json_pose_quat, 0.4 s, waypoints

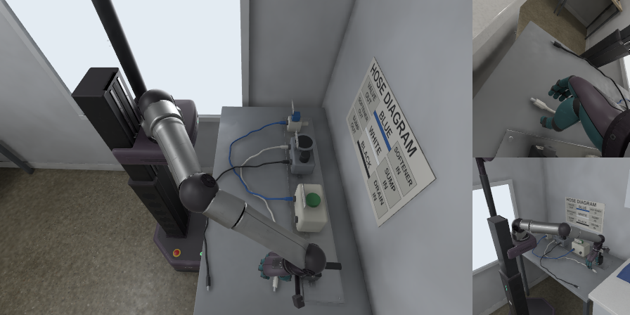R 464 -416 56, 20 -5 -98, -96 18 -21, 50, tips 15 14 125, 21 79 125, 4 79 125, -12 80 121, -28 82 109. Base. Camera 364 -591 975, -6 60 -80, 100 5 -4
{"arm": {"position": [0.464, -0.416, 0.056], "rotation": [0.063, -0.636, 0.764, -0.085], "gripper": 0.050, "thumb": [0.015, 0.014, 0.125], "index": [0.021, 0.079, 0.125], "middle": [0.004, 0.079, 0.125], "ring": [-0.012, 0.080, 0.121], "little": [-0.028, 0.082, 0.109]}, "base": [0.000, 0.000, 0.000]}

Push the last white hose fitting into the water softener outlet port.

{"arm": {"position": [0.463, -0.417, 0.034], "rotation": [0.059, -0.637, 0.764, -0.084], "gripper": 0.026, "thumb": [0.015, 0.026, 0.124], "index": [0.021, 0.067, 0.125], "middle": [0.004, 0.067, 0.125], "ring": [-0.012, 0.068, 0.121], "little": [-0.028, 0.070, 0.109]}}
